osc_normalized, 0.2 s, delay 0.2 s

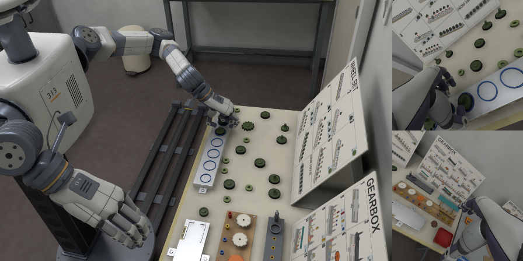R 460 -362 336, 0 0 -100, 100 0 0, 96, tips 15 -12 123, 21 106 124, 4 106 125, -13 107 122, -28 104 102. L 521 245 43, 0 0 -100, -100 -6 0, 27, tips 16 -18 107, 17 -76 108, 6 -44 68, -10 -40 60, -22 -41 54. Base. Camera 747 -654 872, -26 70 -67, 96 26 -9

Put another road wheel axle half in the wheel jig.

[0.000, 0.000, 0.000, 0.000, 0.000, 0.000, -1.00, 0.000, 0.000, 0.000, 0.000, 0.000, 0.000, 0.000, 0.000, 0.000, 0.000, 0.000, 0.000, 0.000, 0.000, 0.000, 0.271, 0.020, -0.026, -0.011, 0.005, -0.186, 0.46, 0.000, 0.000, 0.000, 0.000, 0.000, 0.000, 0.000, 0.000, 0.000, -0.001, -0.002, 0.009, 0.000, 0.000, 0.000, 0.000, 0.000, 0.000]
